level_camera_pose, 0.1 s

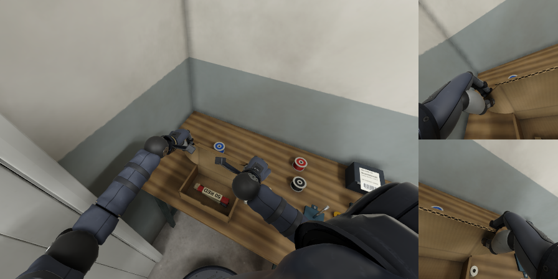R 153 622 363, 0 96 28, 65 -21 73, 0, tips 17 40 124, 23 52 125, 6 54 125, -10 43 56, -22 42 51. L -83 618 477, 22 96 16, -21 21 -96, 0, tips 16 -39 124, 25 -52 126, 6 -52 125, -10 -43 56, -22 -41 51. Base. Head -24 50. Camera 803, 0 77 64, 100 0 0
R538656341500596528565479573000t500500500i500500500m500500500r500500500l500500500 L479654369522596516479521404000t500500500i500500500m500500500r500500500l500500500 B500500500 E500500

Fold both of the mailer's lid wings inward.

R538656343501596527558478578000t505513495i498493497m499491495 L479654369520596518477523405000t502484494i496513494m500505498
